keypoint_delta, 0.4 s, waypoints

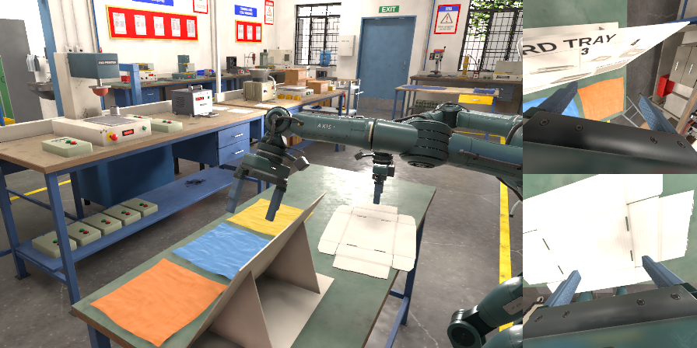R 425 497 1186, 0 100 -5, 39 4 92, 110. L -18 346 723, -30 90 -33, -71 -44 -55, 110. Base. Camera 621, 0 33 94, 100 -1 0

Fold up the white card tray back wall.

R496500497498506511498496511 B500500500
